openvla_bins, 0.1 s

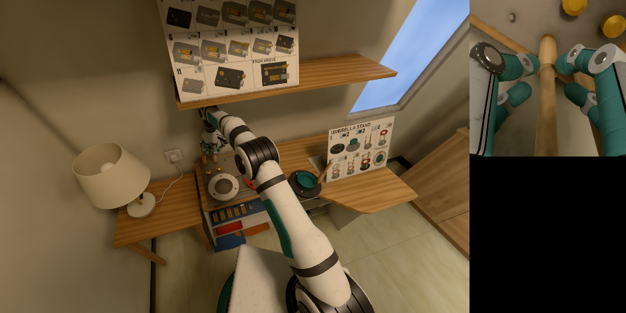R -118 -39 950, 0 65 76, -100 -1 1, 33, tips 0 -25 146, 24 -8 145, 15 20 145, -14 19 145, -23 -8 145. Camera 817, 0 -66 -75

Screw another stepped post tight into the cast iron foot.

128 128 129 128 128 128 47 128 129 128 127 128 127 127 127 127 129 127 127 129 128 127
